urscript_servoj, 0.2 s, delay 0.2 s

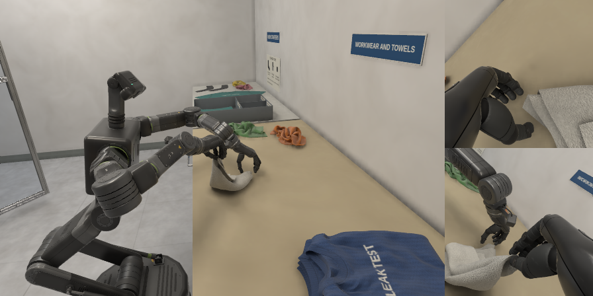R joints 138 72 -112 135 73 -30 37, 451 -129 992, 35 35 -87, 62 61 50, 0, tips 15 40 124, 22 52 126, 3 52 125, -12 47 122, -28 49 109. L joints 101 24 -91 92 56 -72 67, 609 35 831, 1 0 -100, -99 12 -1, 48, tips 15 -15 124, 21 -78 125, 4 -78 125, -12 -79 122, -27 -81 109. Torso joints 163. Base. Camera 371 -1199 1458, 9 92 -37, 99 -12 -6
servoj([2.3999, 1.2504, -1.9527, 2.3638, 1.2800, -0.5161, 0.6461]) # right
rq_move(255) # right
set_thumb([0.015, 0.040, 0.124]) # right
set_index([0.022, 0.052, 0.126]) # right
set_middle([0.003, 0.052, 0.125]) # right
set_ring([-0.012, 0.047, 0.122]) # right
set_little([-0.028, 0.049, 0.109]) # right
servoj([1.7674, 0.4191, -1.5936, 1.6108, 0.9732, -1.2523, 1.1728]) # left
rq_move(128) # left
set_thumb([0.015, -0.015, 0.124]) # left
set_index([0.021, -0.078, 0.125]) # left
set_middle([0.004, -0.078, 0.125]) # left
set_ring([-0.012, -0.079, 0.122]) # left
set_little([-0.027, -0.081, 0.109]) # left
set_torso([0.163])
set_base([0.000, 0.000, 0.0000])

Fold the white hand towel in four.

servoj([2.4005, 1.2505, -1.9525, 2.3637, 1.2817, -0.5162, 0.6449]) # right
rq_move(254) # right
set_thumb([0.020, 0.076, 0.105]) # right
set_index([0.019, 0.030, 0.115]) # right
set_middle([0.005, 0.042, 0.120]) # right
servoj([1.7541, 0.4048, -1.6293, 1.6085, 0.9358, -1.2331, 1.2197]) # left
rq_move(127) # left
set_base([0.000, 0.000, 0.0006])
